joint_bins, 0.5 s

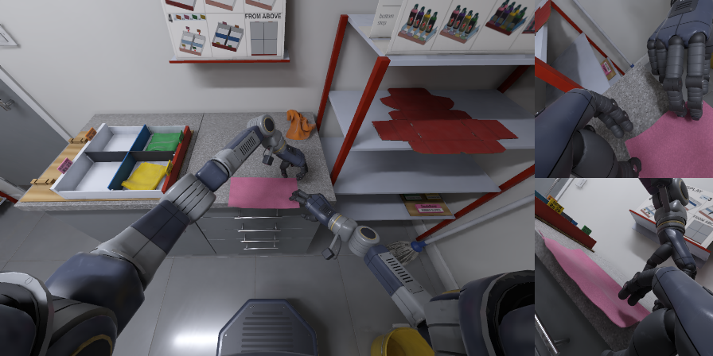R joints 101 32 -123 89 130 -25 -109, 466 -115 6, 50 46 -73, 55 49 68, 65, tips 15 7 124, 24 87 125, 7 87 125, -10 40 66, -21 39 60. L joints -10 64 -42 30 72 -73 -71, 575 -95 51, -1 -1 -100, 7 100 -1, 31, tips 15 -24 125, 24 -70 125, 7 -70 125, -10 -40 66, -21 -39 59. Torso joints 652. Base. Head 0 52. Camera 109 -1 636, 61 0 -79, 0 -100 0

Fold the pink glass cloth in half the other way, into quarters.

127 119 134 114 127 119 121 158 128 129 128 128 127 128 128 127 128 128 128 128 128 127 129 128 128 128 128 128 128 128 83 128 128 128 128 128 128 128 128 128 128 128 128 128 128 128 128 128 128 128 128 128
